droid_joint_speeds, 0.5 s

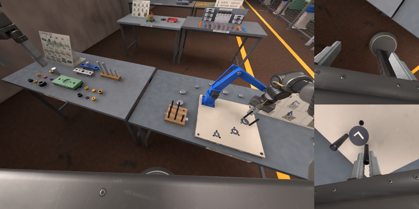R joints 84 50 -117 43 -65 20 129, 540 -628 67, 0 0 -100, 66 75 0, 11. L joints -12 144 21 104 -73 50 129, 420 435 492, 0 0 -100, 0 -100 0, 110. Torso joints 810. Base. Head 2 52. Camera 125 2 672, 61 2 -79, 3 -100 0

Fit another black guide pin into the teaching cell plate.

[0.00, 0.00, 0.00, -0.01, 0.00, 0.00, 0.00, 0.74, 0.00, 0.00, 0.00, 0.00, 0.00, 0.00, 0.00, 0.00, 0.000, 0.000, 0.000, 0.000, 0.00, 0.00]
